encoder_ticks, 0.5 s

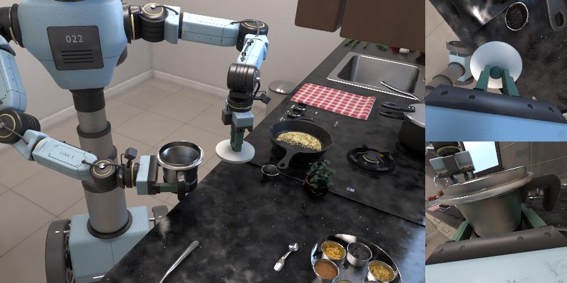R joints 44 -6 -69 55 -33 25 -109, 463 260 960, 17 98 0, 98 -17 -1, 91. L joints 68 77 -74 107 84 -87 120, 385 426 984, -1 0 -100, 100 1 -1, 26. Torso joints 346. Camera 1191 133 1539, -81 22 -54, 24 97 4
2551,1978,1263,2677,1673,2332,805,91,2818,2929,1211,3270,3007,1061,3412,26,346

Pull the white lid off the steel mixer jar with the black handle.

2552,1980,1263,2681,1673,2330,806,81,2752,2898,1124,3215,2942,1204,3412,0,346
